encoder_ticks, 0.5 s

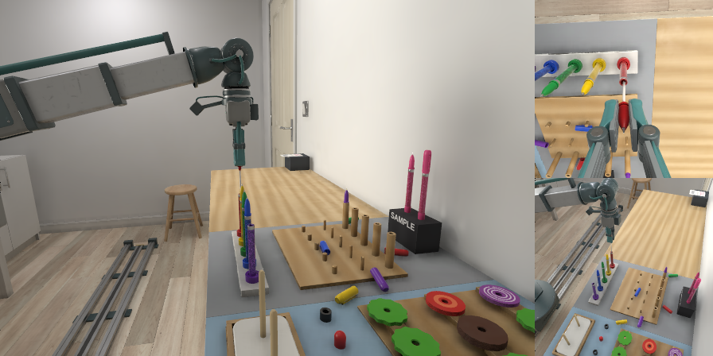R joints -9 104 129 131 0 -104 8, 741 108 1028, 0 0 -100, -2 100 0, 10. Torso joints 596. Base. Camera 701 -599 1141, 15 96 -22, 99 -15 -2
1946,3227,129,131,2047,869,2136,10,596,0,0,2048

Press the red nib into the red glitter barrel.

1946,3176,124,125,2047,920,2136,0,596,0,0,2048
